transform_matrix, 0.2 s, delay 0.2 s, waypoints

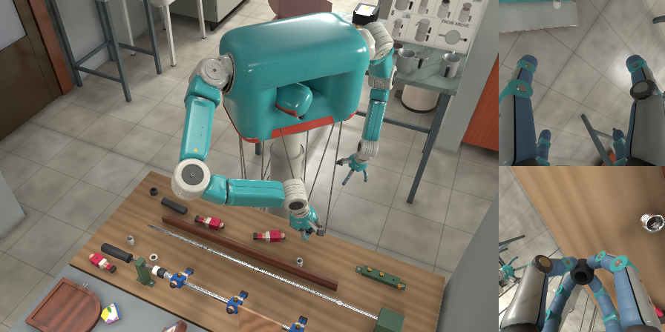R 360 -81 890, -7 30 -95, -53 -82 -23, 21, tips 0 -16 122, 17 0 122, 0 18 122, -17 0 122. L -69 358 588, -34 -1 -94, -74 -61 27, 126, tips 0 73 123, 73 0 123, 0 -73 123, -73 0 123. Base. Camera 1123 -531 2032, -67 23 -70, 34 94 -1
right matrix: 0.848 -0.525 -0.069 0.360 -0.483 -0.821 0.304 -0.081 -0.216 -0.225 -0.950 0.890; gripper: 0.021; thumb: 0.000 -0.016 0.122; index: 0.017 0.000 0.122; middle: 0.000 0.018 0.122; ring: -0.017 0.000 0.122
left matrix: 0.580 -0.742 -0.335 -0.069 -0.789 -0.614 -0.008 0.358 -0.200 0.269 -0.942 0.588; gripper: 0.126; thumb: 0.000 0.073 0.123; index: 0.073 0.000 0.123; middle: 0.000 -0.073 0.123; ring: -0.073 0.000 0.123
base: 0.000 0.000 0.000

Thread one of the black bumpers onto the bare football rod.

right matrix: 0.447 -0.892 0.066 0.333 -0.829 -0.386 0.404 -0.151 -0.335 -0.236 -0.912 0.937; gripper: 0.006; thumb: 0.000 0.009 0.104; index: -0.017 0.000 0.095; middle: 0.000 -0.018 0.095; ring: 0.018 0.000 0.095
left matrix: 0.580 -0.742 -0.335 -0.070 -0.790 -0.614 -0.007 0.358 -0.200 0.269 -0.942 0.587
